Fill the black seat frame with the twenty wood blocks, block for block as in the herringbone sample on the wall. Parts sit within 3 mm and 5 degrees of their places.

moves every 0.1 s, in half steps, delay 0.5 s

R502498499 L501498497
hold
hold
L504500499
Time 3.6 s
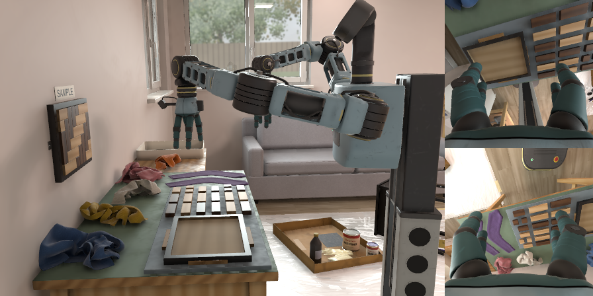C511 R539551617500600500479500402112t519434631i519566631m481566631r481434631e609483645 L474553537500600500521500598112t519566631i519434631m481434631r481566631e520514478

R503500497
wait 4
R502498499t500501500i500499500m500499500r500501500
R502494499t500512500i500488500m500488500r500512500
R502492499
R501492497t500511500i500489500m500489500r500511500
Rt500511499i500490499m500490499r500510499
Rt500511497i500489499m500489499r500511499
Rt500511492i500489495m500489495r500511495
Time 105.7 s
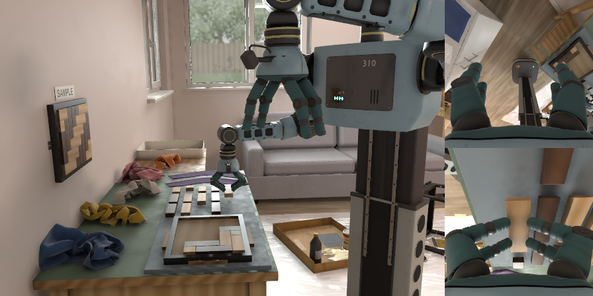C511 R502611593500600501400500497020t519482608i519518608m481518609r481482609e576551606 L526525414500600500434500575112t519566631i519434631m481434631r481566631e600487417

R467496365
R479496361
R487496362
R499498364
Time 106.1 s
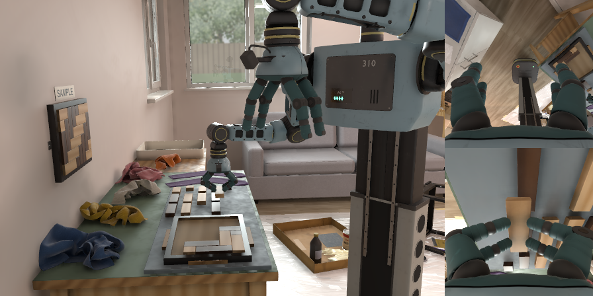C511 R493609577500600501400500497020t519482608i519518608m481518609r481482609e563557603 L525525414500600500434500575112t519566631i519434631m481434631r481566631e600487417

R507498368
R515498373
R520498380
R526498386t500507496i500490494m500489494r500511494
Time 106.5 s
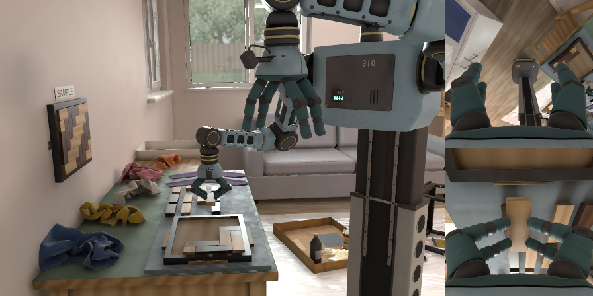C511 R487609556500600501400500497020t519482608i519518608m481518609r481482609e551562593 L525525414500600500434500575112t519566631i519434631m481434631r481566631e600487417

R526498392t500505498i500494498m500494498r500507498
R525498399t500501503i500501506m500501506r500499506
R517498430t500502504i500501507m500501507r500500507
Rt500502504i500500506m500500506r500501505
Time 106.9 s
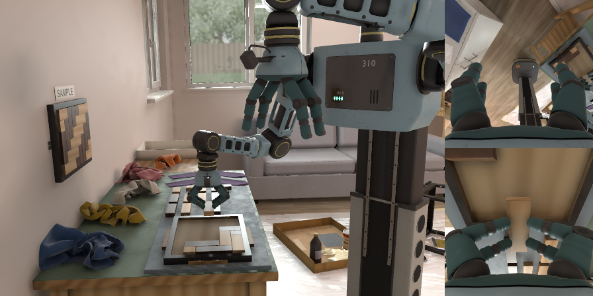C511 R488609535500600501400500497011t519486606i519513606m481513606r481487606e545566582 L525525414500600500434500575112t519566631i519434631m481434631r481566631e600487416

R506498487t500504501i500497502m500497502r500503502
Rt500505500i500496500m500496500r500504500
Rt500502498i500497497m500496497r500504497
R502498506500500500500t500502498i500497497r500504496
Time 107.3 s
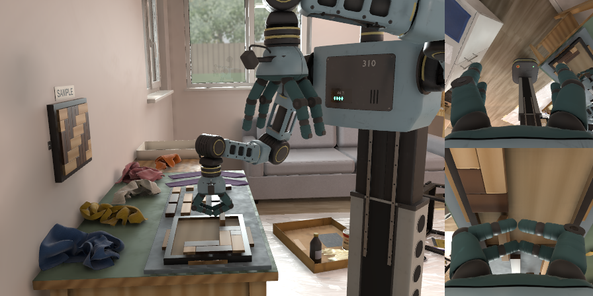C511 R491609518500600501400500497002t519490607i519508605m481507605r481492606e542568572 L526525414500600500434500575112t519566631i519434631m481434631r481566631e600487416

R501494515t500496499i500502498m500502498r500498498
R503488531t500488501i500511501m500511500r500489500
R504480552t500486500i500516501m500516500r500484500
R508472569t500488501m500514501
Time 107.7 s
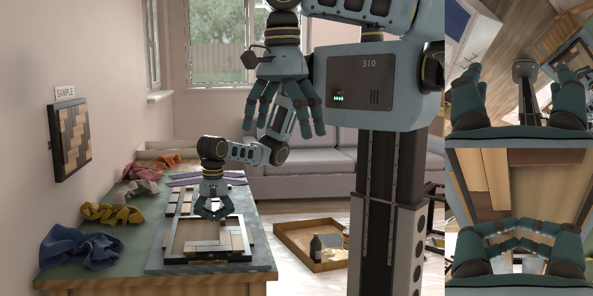C511 R492609514500600500400500497000t519494609i519507609m481506610r481494610e542568571 L526525414500600500434500575112t519566631i519434631m481434631r481566631e600487416

R510468586t500494500
R511464594
R516464601t500499500
R518464600e526474578
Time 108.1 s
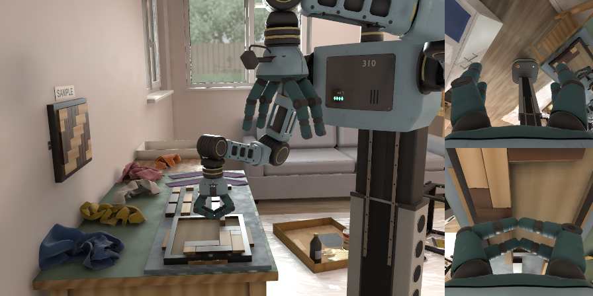C511 R492608517500600500400500497009t519486609i519511608m481511609r481489609e543568573 L525525414500600500434500575112t519566631i519434631m481434631r481566631e600487416

R521468590e520466582
R518474572e511462577
R514482550e502466559
R510488528e497476537
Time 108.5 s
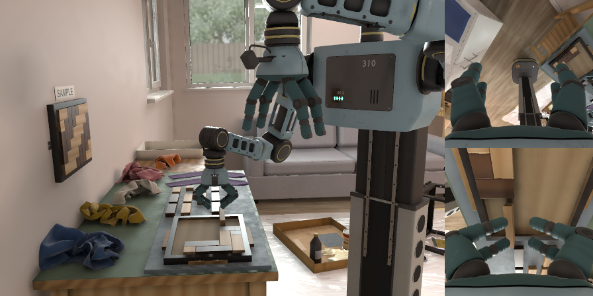C511 R493604528500600500400500497028t519478609i519522609m481522609r481478609e546567581 L526525414500600500434500575112t519566631i519434631m481434631r481566631e600487416

Re495486521
hold
hold
hold
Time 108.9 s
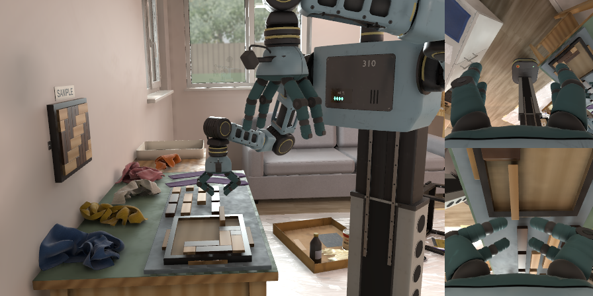C511 R496598544500600500400500497029t519478609i519522609m481523609r481478609e551561596 L526525414500600500434500575112t519566631i519434631m481434631r481566631e600487417

hold
hold
hold
R518510457e477500496
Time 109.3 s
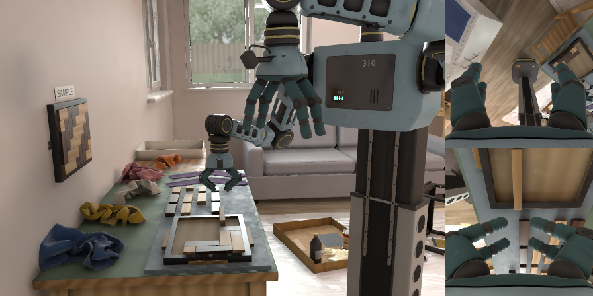C511 R497597546500600500400500497029t519478609i519522609m481523609r481478609e551559599 L525525414500600500434500575112t519566631i519434631m481434631r481566631e600487417

R534522419e467508480
R540524411
R533518428498500501500
R521510458
R512504481
hold
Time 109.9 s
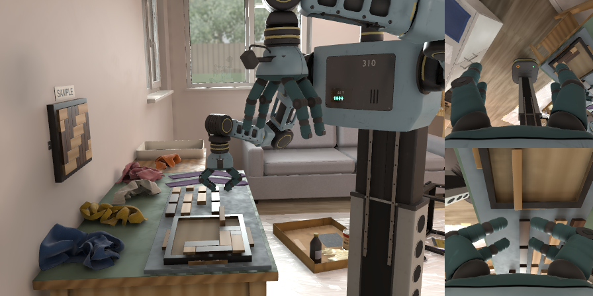C511 R498598544500600501400500497029t519478609i519522609m481523609r481478609e548559598 L526525414500600500434500575112t519566631i519434631m481434631r481566631e600487417

hold
hold
hold
Rt500502503i500500503m500499503r500500503
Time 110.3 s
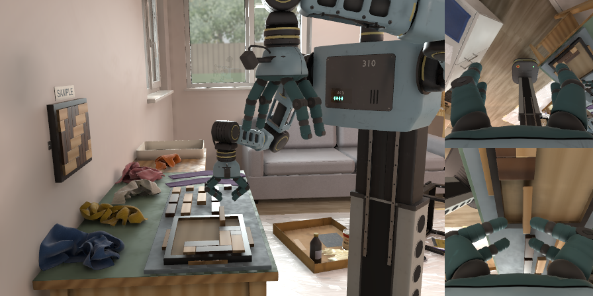C511 R502601533500600501400500497029t519478609i519522609m481523609r481478609e546561594 L525525414500600500434500575112t519566631i519434631m481434631r481566631e600487417

Rt500513511i500497514m500497514r500503514
Rt500527515i500492526m500492525r500508526
Rt500540511i500490526m500490526r500510527
Rt500545498i500491518m500491518r500509518
Rt500535491i500492507m500492507r500508507
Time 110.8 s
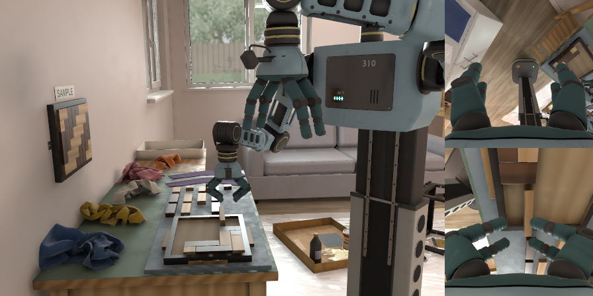C511 R503601532500600500400500497029t519478609i519522609m481523609r481478609e546561594 L525525414500600500434500575112t519566631i519434631m481434631r481566631e600487417

hold
Rt499517488i500489499r500504499
Rt496504495i500481494m500495495r500507494
Rt489491501i500481483m500498485r500500483
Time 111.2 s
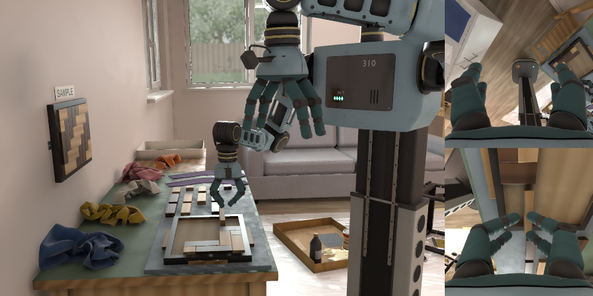C511 R503601532500600500400500497000t519508627i519518636m481517636r481483636e546561594 L526525414500600500434500575112t519566631i519434631m481434631r481566631e600487416

Rt485481503i500480471m500501472r500500471
Rt488484502i500488469m500504470r500495471
Ri500492476m500505478r500495479
Rt496494500i500500490
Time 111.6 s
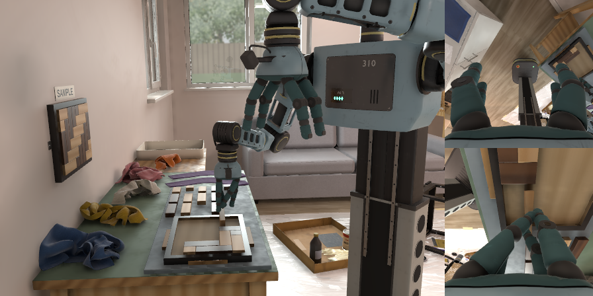C511 R503601532500600500400500497000t518521628i519531641m481511639r481490639e546561594 L526525414500600500434500575112t519566631i519434631m481434631r481566631e600487416

Rt498498500i500504498
Rt499500500i500502497
R503504501
R504516500i500499497
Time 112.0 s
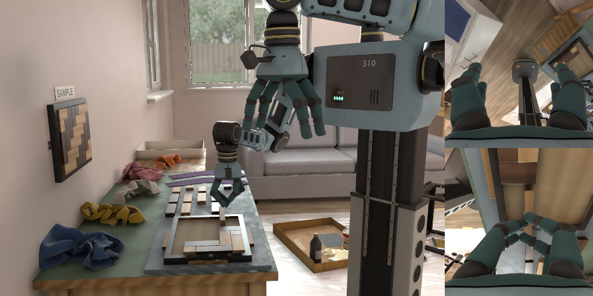C511 R503601532500600500400500497000t504503631i519513615m481509613r481491612e546561594 L526525414500600500434500575112t519566631i519434631m481434631r481566631e600487416

R504528500t499500500
R504534499t499500501i500499499
R502532499i500499499
R503524501t499500501
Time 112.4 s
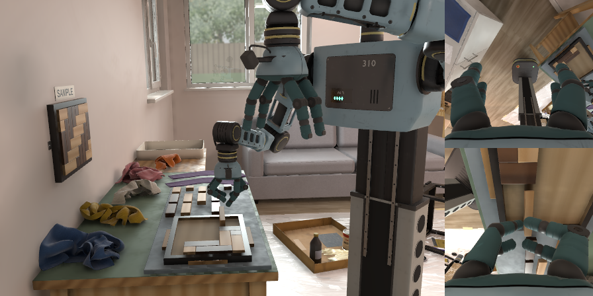C511 R503601532500600500400500497000t502501631i519515608m481512606r481488606e546561594 L526525414500600500434500575112t519566631i519434631m481434631r481566631e600487416

R503514501
hold
hold
hold
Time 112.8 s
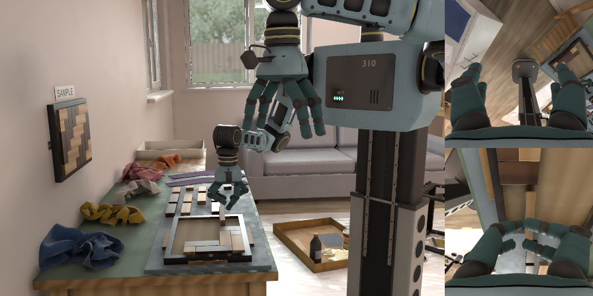C511 R503606532500600500400500497000t501501632i519514606m481513606r481487606e547561594 L526525414500600500434500575112t519566631i519434631m481434631r481566631e600487416

R502500499
R502504499
R503510501
R500510500
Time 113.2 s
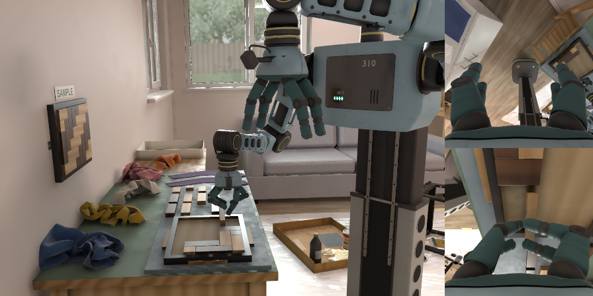C511 R503608532500600500400500497000t501501633i519513606m481513606r481487606e548561594 L526525414500600500434500575112t519566631i519434631m481434631r481566631e600487416

R496506501
R492502501
R489500500
R487498500
R487498500
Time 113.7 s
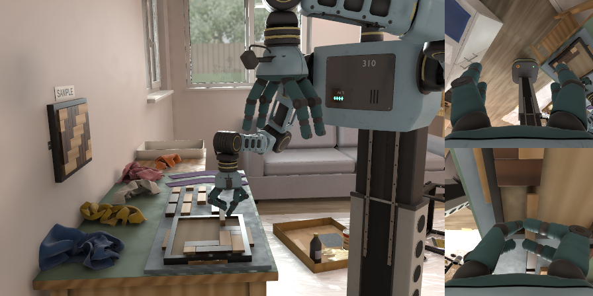C511 R503609532500600500400500497000t501501633i519513606m481513606r481487606e548561594 L526525414500600500434500575112t519566631i519434631m481434631r481566631e600487416

R485498501
R487500500
R487500499
R487498499
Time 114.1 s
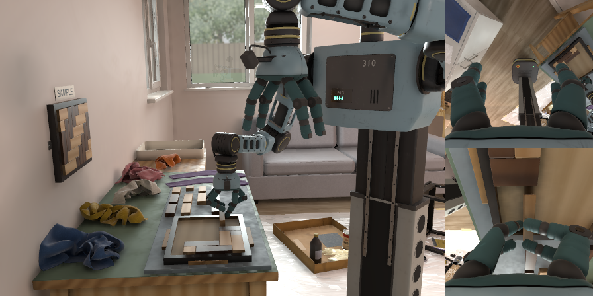C511 R501610532500600500400500497000t501501633i519513606m481513606r481487606e547561593 L526525414500600500434500575112t519566631i519434631m481434631r481566631e600487416

R487498499
R485498501
R487498500
R487498500t500499500
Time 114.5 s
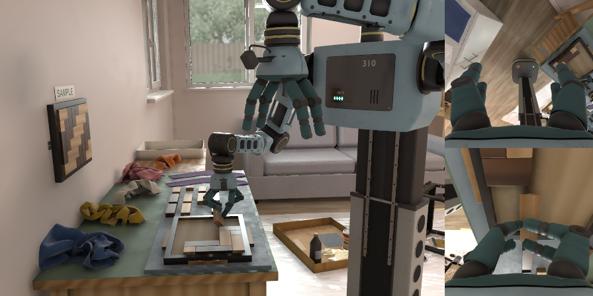C511 R499610532500600500400500497000t501501633i519513606m481513606r481487606e545562593 L525525414500600500434500575112t519566631i519434631m481434631r481566631e600487416

Rt500498500
R498496501t500499500
R504490500
R504486500t500501500
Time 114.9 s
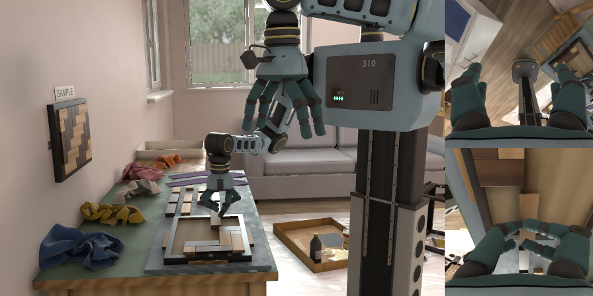C511 R496610532500600500400500497000t501501633i519513606m481513606r481487606e544562592 L526525414500600500434500575112t519566631i519434631m481434631r481566631e600487416

R504484500
R504484500
R502484499
R503484501
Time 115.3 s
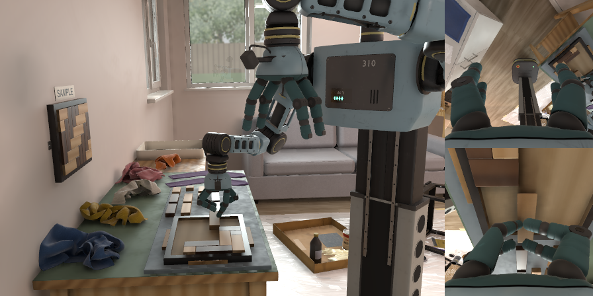C511 R495609532500600500400500497000t501499633i519513606m481513606r481487606e543562591 L525525414500600500434500575112t519566631i519434631m481434631r481566631e600487416

R503484501
R503488501
hold
R502496499
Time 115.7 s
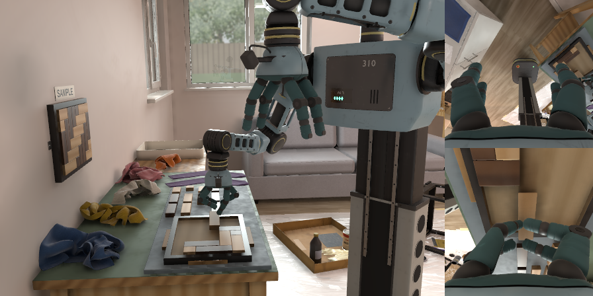C511 R495607532500600500400500497000t501500633i519513606m481513606r481487606e543561592 L526525414500600500434500575112t519566631i519434631m481434631r481566631e600487416

hold
hold
R500480500
R496464500e474490505
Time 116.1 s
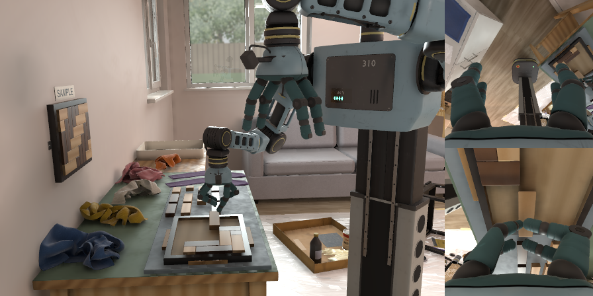C511 R495605532500600500400500497000t501500633i519513606m481513606r481487606e543561592 L526525414500600500434500575112t519566631i519434631m481434631r481566631e600487416

R480458499e454480508
R467464497e441472509
R465478498499500498500e447474507
R474488499e462478506
hold
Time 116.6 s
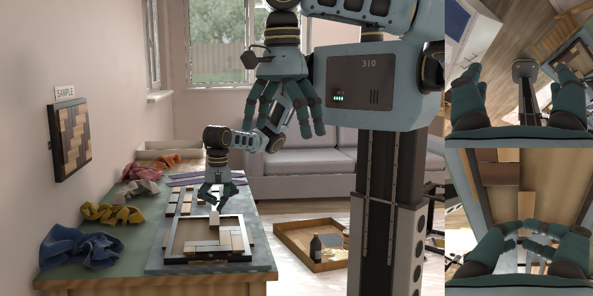C511 R495604532500600500400500497000t501500633i519513606m481513606r481487606e542561591 L525525414500600500434500575112t519566631i519434631m481434631r481566631e600487416

hold
hold
hold
hold
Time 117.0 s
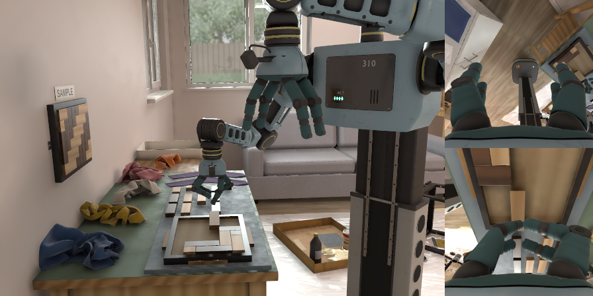C511 R490598531500600500400500497000t501500633i519513606m481513606r481487606e533557593 L525525414500600500434500575112t519566631i519434631m481434631r481566631e600487416

hold
Rt501497501i500501503m500502503r500498503
Rt505481505i500511515m500512515r500488515
Rt510459505i500531525m500532525r500468525
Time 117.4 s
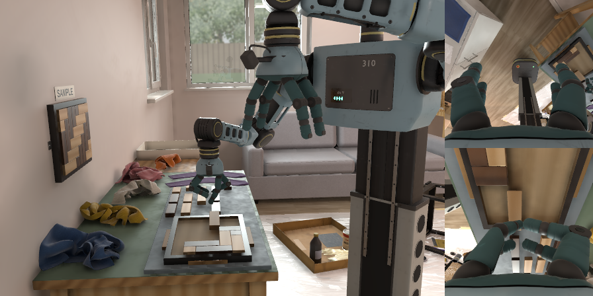C511 R489598531501600500400501497000t501500633i519513606m481513606r481487606e532556593 L526525414500600500434500575112t519566631i519434631m481434631r481566631e600487416

Rt513446499i500544522m500544522r500456522
Rt512454494i500539512m500539512r500461512
Rt507471493i500524503m500524503r500476503
Rt505487495i500514499m500514499r500486499
Rt502495498
hold
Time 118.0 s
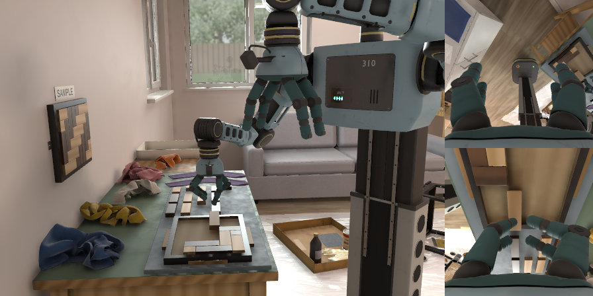C511 R489598531501600500400501497041t508473638i519530625m481530625r481470625e533556593 L525525414500600500434500575112t519566631i519434631m481434631r481566631e600487416

R503500501t500512500i500488500m500489500r500512500
R503502501
R504504500t500511500i500488500m500489500r500512500
R504508500t500511499i500489499m500490499r500510499
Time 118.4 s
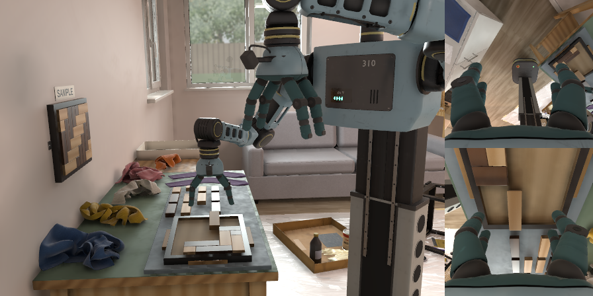C511 R489598531501600500400501497111t518435631i519563631m481563632r481437631e533556593 L525525414500600500434500575112t519566631i519434631m481434631r481566631e600487416

R507510502t500511496i500489496m500490499r500511497
R507514502t500512492i500488491m500489495r500511492
R507514502t500518482i500484484m500488487r500515485
R507516502501500502500t500515484i500485484m500483482r500516483
